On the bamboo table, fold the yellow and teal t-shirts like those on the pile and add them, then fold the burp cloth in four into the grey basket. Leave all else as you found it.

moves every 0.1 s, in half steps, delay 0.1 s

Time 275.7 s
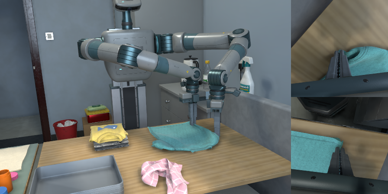C514 R556618586500600500596500529003e481523558 L577618545500600499466499406003e620513608

R492502499500500500490 L498504499
R494502498
hold
hold
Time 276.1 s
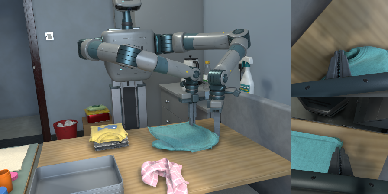C514 R555618586500600500596500529003e480523558 L577618544500600500466500406003e620513608

L504498501500504500500
L508494501500508500500
L515488501500518500500
L521482501500526500500
L524476498500532500500
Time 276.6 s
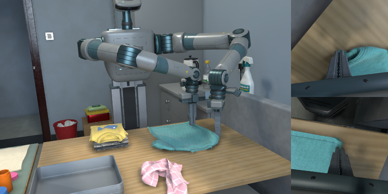C514 R555618586500600500596500529003e480523558 L578618544500600500463500407003e620513608

L525476496501536498500
L523478495501538498500
L523482495500538500500
L518486496500534500500
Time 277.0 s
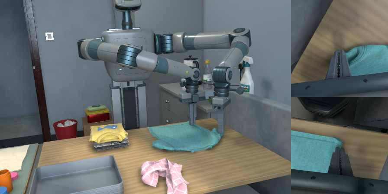C514 R555618586500600500596500529003e480523558 L582614544500600500446500416003e622512610

L514490496500528500500
L507492498
hold
hold
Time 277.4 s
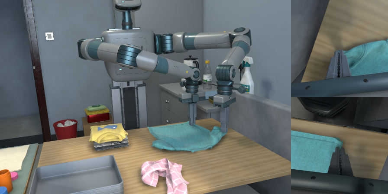C514 R555618586500600500596500529003e480523558 L585613543500600500433500426003e622512612

hold
hold
R496498501501500496500 L496490501501504498500
R496496501500500494500 L494480500502508494500e491484488
R494490500501500490500 L488466498503514491500e483474477
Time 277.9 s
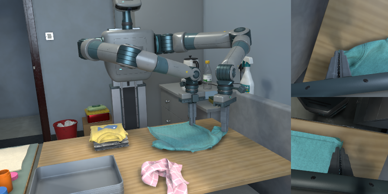C514 R555618586501600500596499529003e480523557 L585612543500600500431500427003e622511612

R492486499503500486500 L482454496505518487500
R490482499505500485500 L479448493505520485500
R489480500506500483500 L475448491506522483500
R487480500506500483500 L471454492509522482500
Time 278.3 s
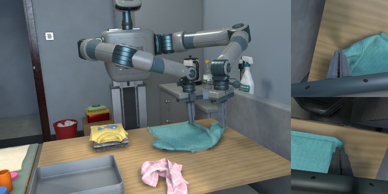C514 R554616586508600502595492529003e475522554 L583606542507600502425507434003e620507608

R487482500505500480500 L467458491509522482500
R486484497505500480500 L463464491510522482500
R485484499505500479500 L459466490511522481500
R485486499507500479500 L455470488511520481500
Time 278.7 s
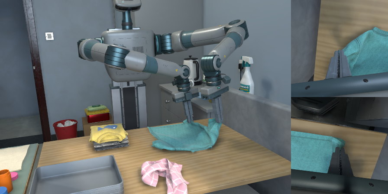C514 R552614585517598505594482529003e468522549 L578599540517598505419517444003e614502601

R484486498507500479500 L452472487511520481500
R484488498507500481500 L449476488510520482500e434482441
R482490496505500480500 L449480488510520482500e431484442
R484494497505500480500 L449486488510520482500e426490440
